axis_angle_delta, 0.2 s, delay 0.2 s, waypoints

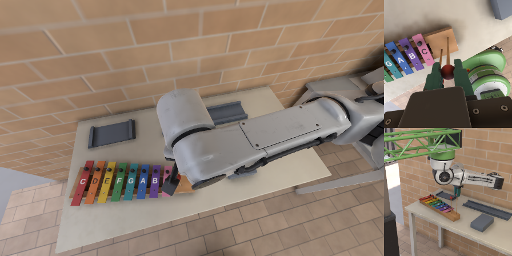R 635 216 1010, 0 0 -100, -9 -100 0, 22. Base. Camera 509 198 1422, 51 3 -86, 5 -100 0

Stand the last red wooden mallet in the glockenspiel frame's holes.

position: -0.1 -0.1 -1.6; gripper: 0.0
base: 0.0 0.0 0.0
